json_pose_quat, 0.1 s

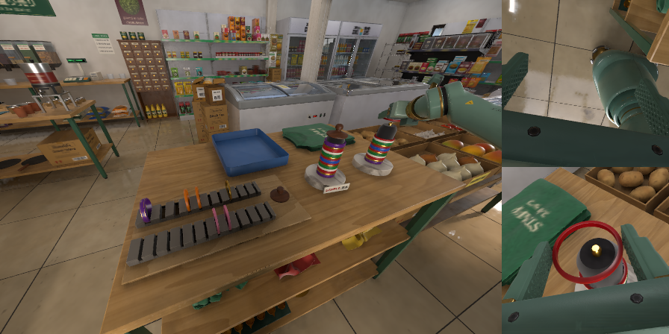R 626 -740 229, 74 -50 -45, -57 -82 -1, 70. L 433 378 230, -1 0 -100, 0 -100 0, 110. Base. Head -20 34. Camera 219 -30 420, 78 -28 -56, -34 -94 0
{"right": {"position": [0.626, -0.740, 0.229], "rotation": [0.151, 0.812, -0.256, 0.502], "gripper": 0.070}, "left": {"position": [0.433, 0.378, 0.230], "rotation": [0.001, 1.000, 0.000, -0.004], "gripper": 0.110}, "base": [0.000, 0.000, 0.000], "head": [-0.343, 0.591]}

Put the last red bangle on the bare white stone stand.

{"right": {"position": [0.630, -0.753, 0.225], "rotation": [0.161, 0.807, -0.245, 0.513], "gripper": 0.061}}
